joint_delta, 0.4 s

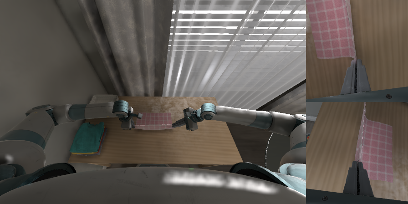R joints 47 58 -85 126 62 -48 -24, 406 -150 914, 6 53 -85, 100 0 7, 2. L joints 50 40 -85 129 -130 88 -4, 407 139 907, 7 -6 -100, -100 1 -7, 2. Torso joints 877. Base. Head 0 54. Camera 128 -1 1591, 58 0 -82, 0 -100 0

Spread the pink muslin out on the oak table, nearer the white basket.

R498499497496509503495499 L497500499496505498498498 B500500500
